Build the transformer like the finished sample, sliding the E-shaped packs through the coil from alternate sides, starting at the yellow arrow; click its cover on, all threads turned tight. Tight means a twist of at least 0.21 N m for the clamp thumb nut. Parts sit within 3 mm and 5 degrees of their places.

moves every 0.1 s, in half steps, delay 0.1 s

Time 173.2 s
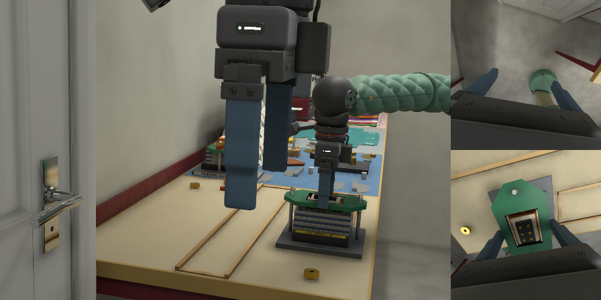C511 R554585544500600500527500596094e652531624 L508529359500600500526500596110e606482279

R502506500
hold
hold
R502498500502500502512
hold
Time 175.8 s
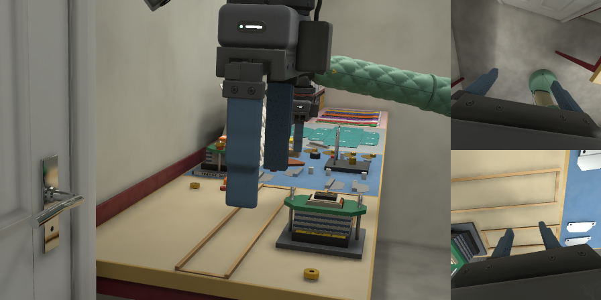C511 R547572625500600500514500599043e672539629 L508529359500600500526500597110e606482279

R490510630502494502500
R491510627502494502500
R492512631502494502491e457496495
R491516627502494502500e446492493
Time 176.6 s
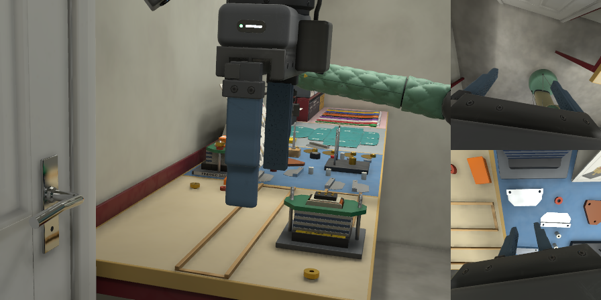C511 R542580681500600499505501600033e658539627 L508529359500600500526500596110e606482278

R491536611504494501500
R492544583504496499500
R495548554
R497544527502498502500
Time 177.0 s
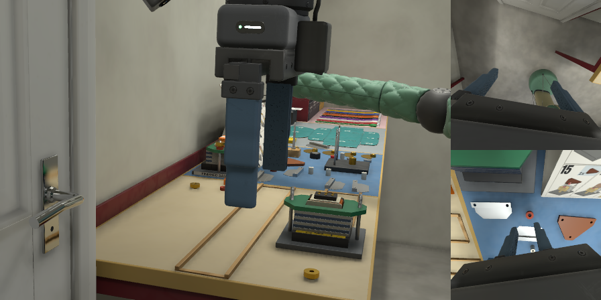C511 R541588701500600499502501600033e640541622 L508529359500600500526500596110e606482278

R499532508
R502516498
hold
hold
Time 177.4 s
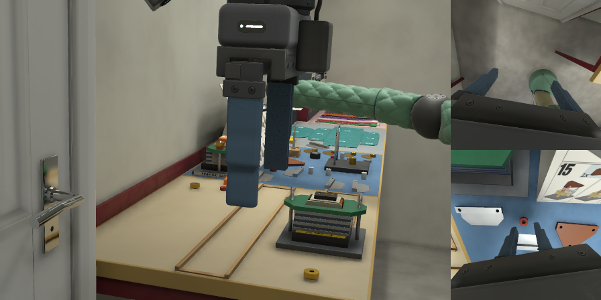C511 R540596705499600500501500600033e636545621 L508528359500600500526500596110e607482278

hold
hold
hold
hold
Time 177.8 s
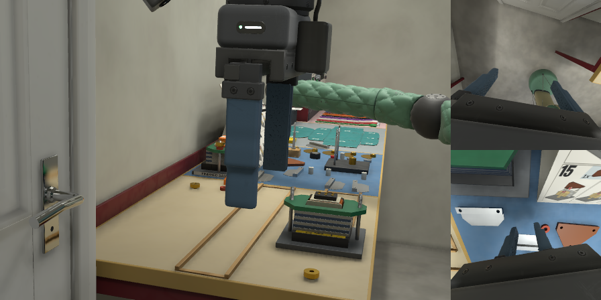C511 R540596705499600500501500600033e636545621 L508529359500600500526500597110e606482278

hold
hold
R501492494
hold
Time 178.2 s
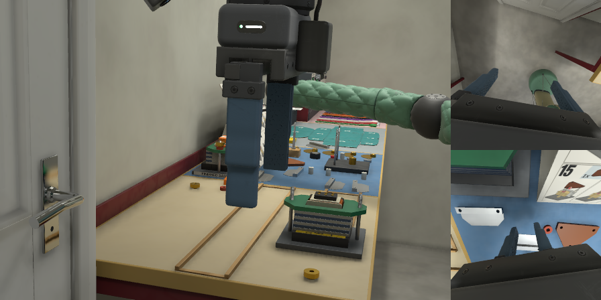C511 R540596705499600500501500600033e636545621 L508529359500600500526500596110e606482278

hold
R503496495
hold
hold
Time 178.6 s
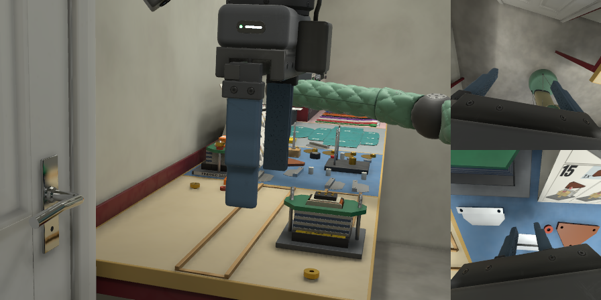C511 R540596705499600500501500600033e636545621 L508529359500600500526500596110e606482278

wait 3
R502480498
R502464498
R501444496
R503434495
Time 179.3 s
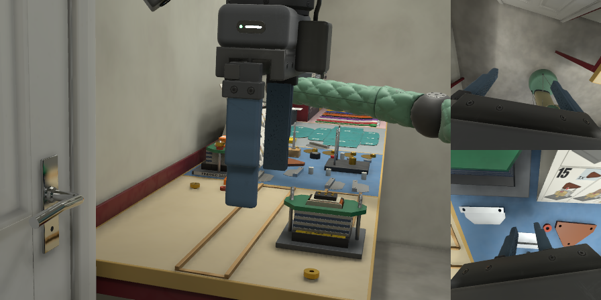C511 R540592705499600500501500600033e636544621 L508529359500600500526500596110e606482278

R503440495
R503454495
R502476498
R502488498
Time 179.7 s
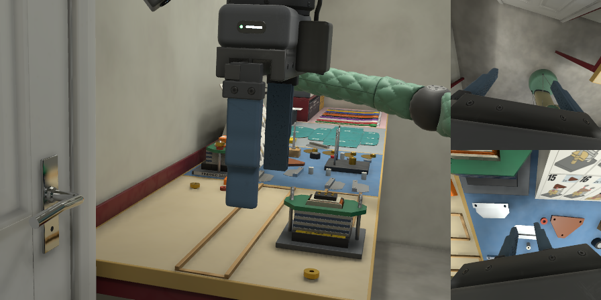C511 R540581704499600500501500600033e634539620 L508529359500600500526500596110e606482278

hold
hold
hold
B500492500
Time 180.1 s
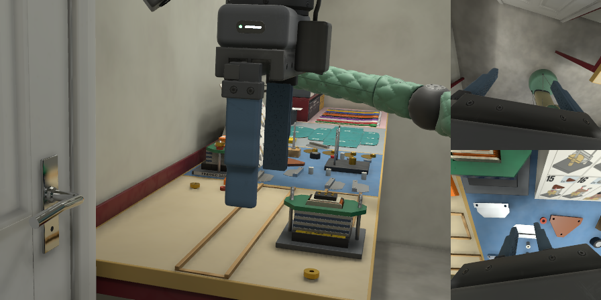C511 R540581705499600500501500600033e634539619 L508529359500600500526500596110e606482278

B501479499
B501468499
B501467499
B501474499
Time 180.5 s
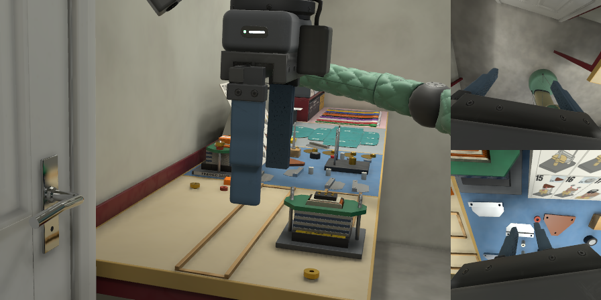C511 R542579711499600501501499600033e635539627 L509529366500600501526499596110e608482286

hold
hold
hold
hold
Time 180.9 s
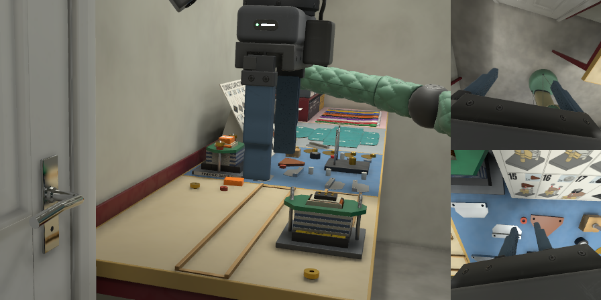C511 R544581720499600500501500600033e639538634 L511528374500600500527500596110e609483292

hold
hold
hold
hold
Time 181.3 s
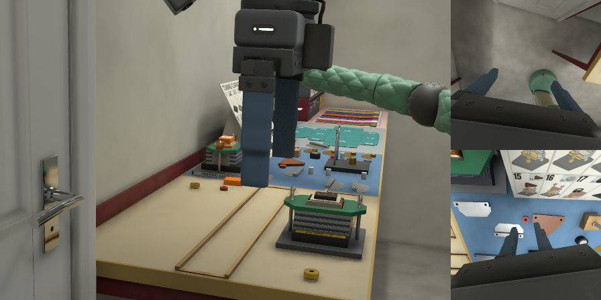C511 R544581719499600500501500600033e637539633 L511529374500600500527500596110e609482293

hold
hold
R503498495
R506506497500506500500
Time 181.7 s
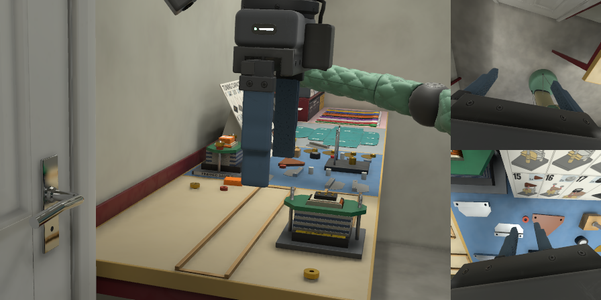C511 R544580719499600500501500600033e638539633 L511529373500600500527500596110e609482292

R509514494500512500500
R515526491500522500500
R518536489500528498500
R518542489500528498500
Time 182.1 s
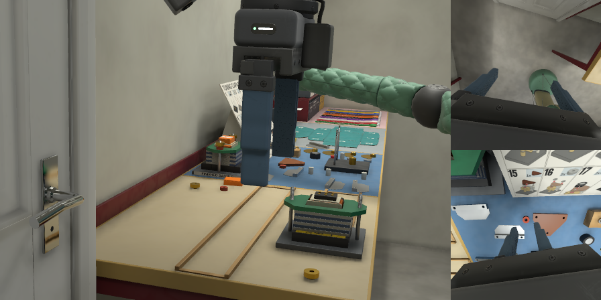C511 R545583718499600500507500600033e641540635 L511529374500600500527500596110e609482292

R512544490500522500500
R509536494500512500500
R505524495500506500500
R501508496
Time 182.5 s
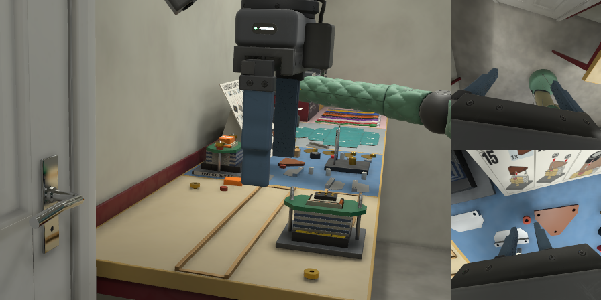C511 R548594717500600500526500597033e647544637 L511529373500600500527500596110e609482292

R504500497
hold
hold
hold
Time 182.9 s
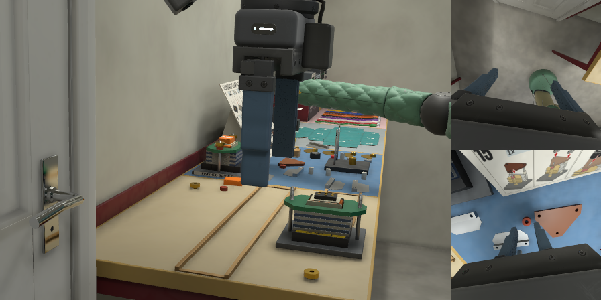C511 R548596717500600500527500596033e648545638 L511529373500600500527500596110e609482292

hold
hold
R502494498
R502494500
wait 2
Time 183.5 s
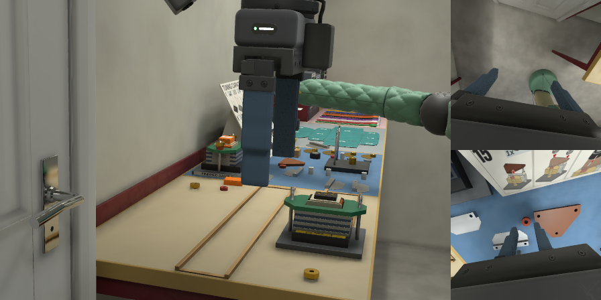C511 R548596717500600500527500596033e647545638 L511529373500600500527500596110e609482292

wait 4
R501510496
R502522498
R504530497
R502530498
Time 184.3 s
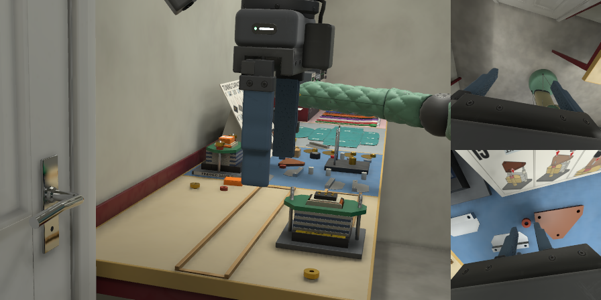C511 R548598717500600500527500596033e647546638 L511529373500600500527500596110e609482292

R502526498
R501520496
R501510496
R502510498498500500466
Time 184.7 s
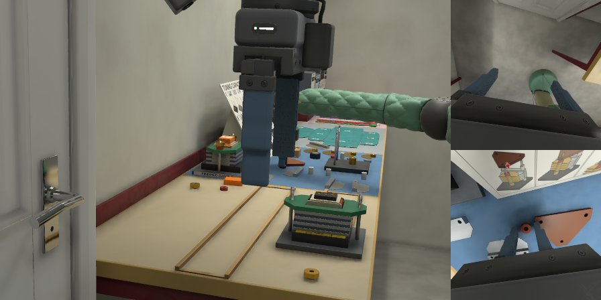C511 R548604717500600501526499596034e648548638 L511529373500600500527500596110e609482292

R502510498
hold
hold
hold
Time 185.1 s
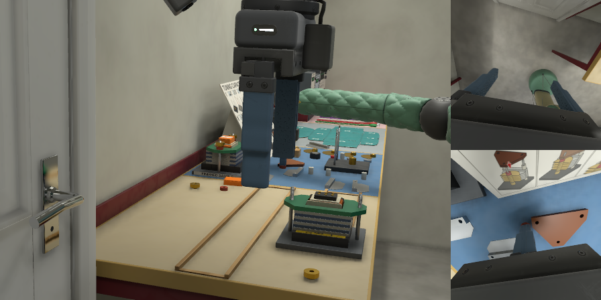C511 R548604717500600500526500596000e647549638 L511529373500600500527500596110e609482293

hold
R502506500
R502502500
R502496500
R504492499500500500534
R504492497
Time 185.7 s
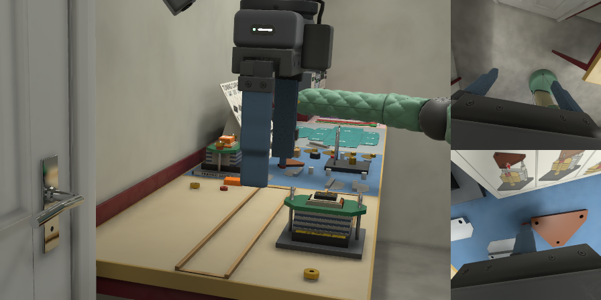C511 R548604717500600500526500596000e647549638 L511529374500600500527500596110e609482293

hold
hold
hold
hold
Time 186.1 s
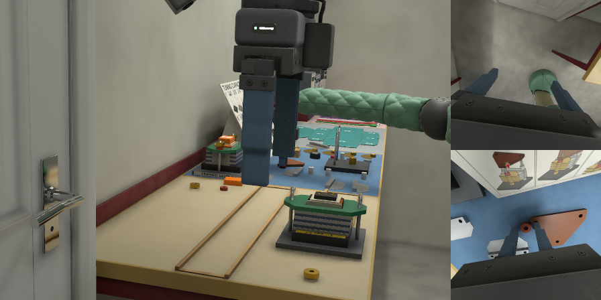C511 R548603717500600500526500596034e647548638 L511529373500600500527500596110e609482292

R502494498
R502488498
R501480496
R501470496
R502464498
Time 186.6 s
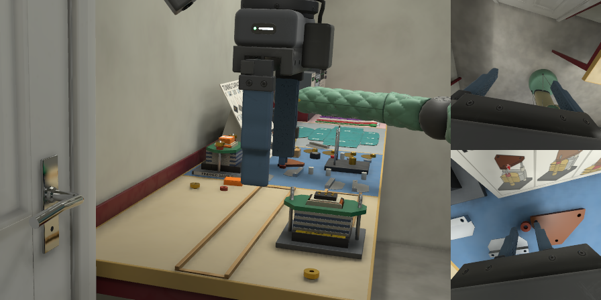C511 R548602717500600500526500596034e647548638 L511529374500600500527500596110e609482292

R502466498
R503474495
R504486497
hold
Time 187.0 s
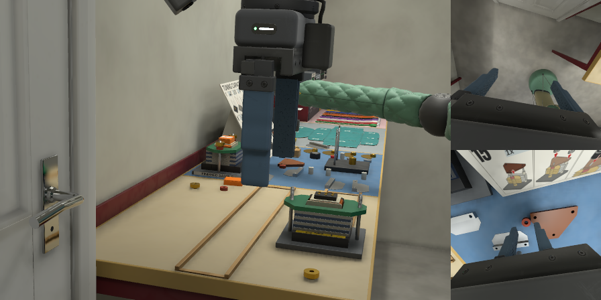C511 R548596717500600500526500596034e647546638 L511529373500600500527500596110e609482292

hold
hold
hold
hold
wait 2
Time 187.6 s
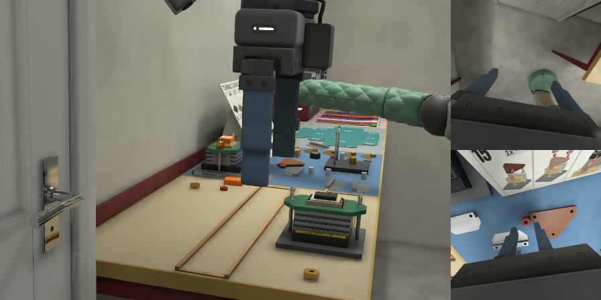C511 R548596717500600500526500596034e647546637 L511529373500600500527500596110e609482292

R501508496
R501522496
R502530498
R502528498
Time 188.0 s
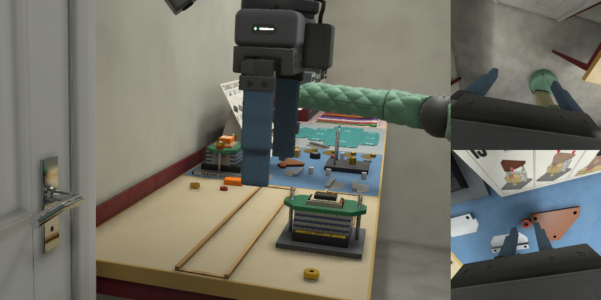C511 R548599717500600500526500596034e647547638 L511529373500600500527500596110e609482292

R501526496
R501520496
R502510498
R502510498500500500466
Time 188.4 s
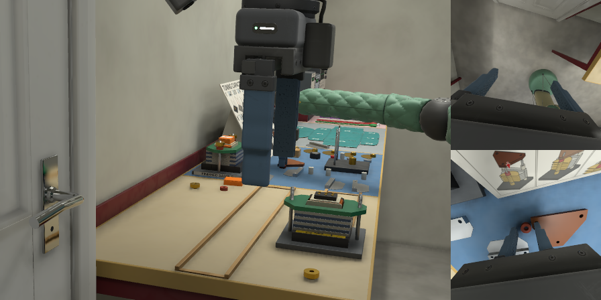C511 R548604717500600500526500596034e648549638 L511528373500600500527500596110e609482292

hold
hold
hold
hold
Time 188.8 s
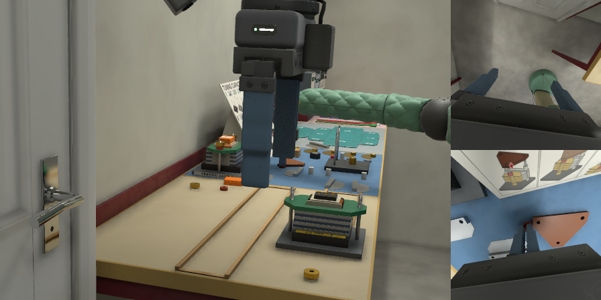C511 R548603717500600500526500596000e647549638 L511529373500600500527500596110e609482293

R502498498500500500505
hold
hold
hold
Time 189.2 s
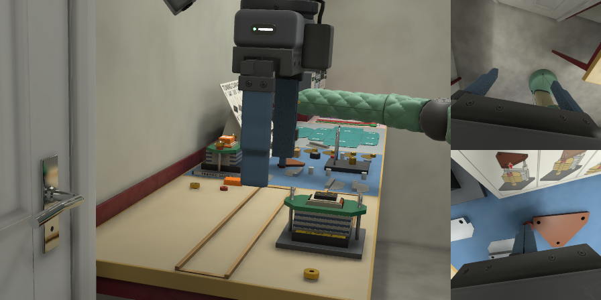C511 R548604717500600500526500596000e647549638 L511529374500600500527500596110e609482293

hold
R502484498500504500500
R502470500500510500508
R502456498500532500500
R502452498502556500512
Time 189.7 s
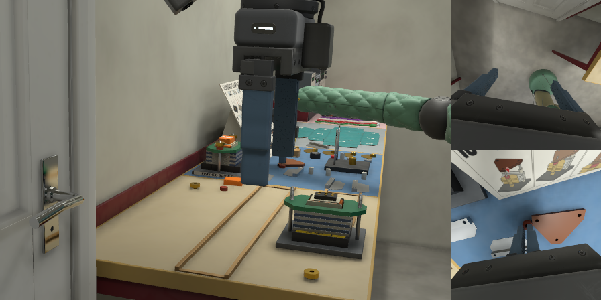C511 R548601717500600500532500595006e647548638 L511529374500600500527500596110e609482293

R502454498502574500500
R502460500500584500500
R502468502500590500500
R502476502500588500516
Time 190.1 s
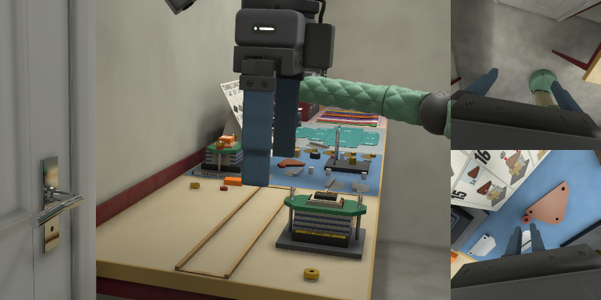C511 R548592718500600500578500563018e646545637 L511529373500600500527500596110e609482292

R502482500500588500500
R500488500500584500500
R500502500500570500500e474500488
R502518498500552500500
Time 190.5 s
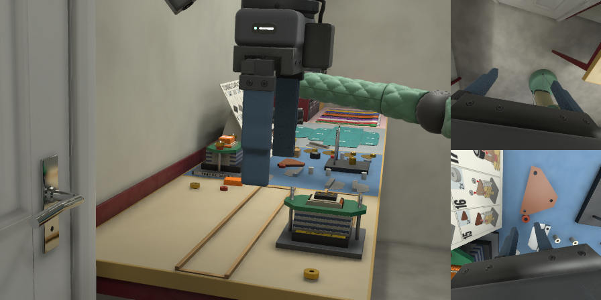C511 R548590719500600500600500505034e644544636 L511529374500600500527500596110e609482292

R504526497500530500500
R504526497500510500500
R502514498
R502502498
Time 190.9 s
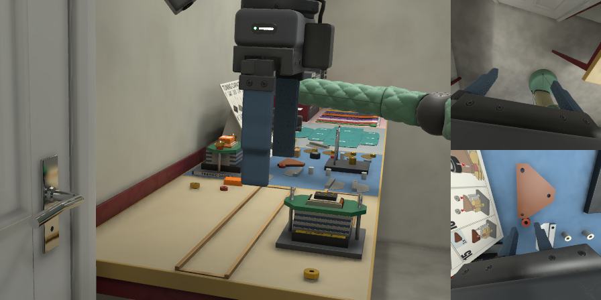C511 R548596719500600500599500486034e645545637 L511529374500600500527500596110e609482292

hold
hold
hold
hold
R501508496
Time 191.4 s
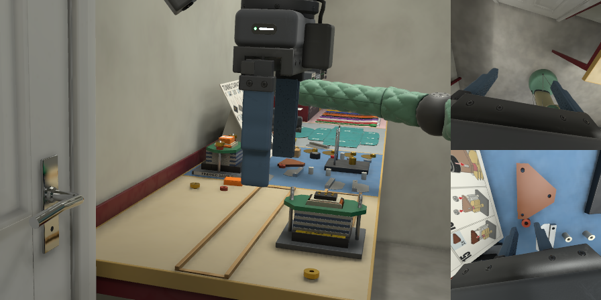C511 R548596719500600500599500486034e644545637 L511529373500600500527500596110e609482292

R501520494
R503528493
R503528493
R501524496
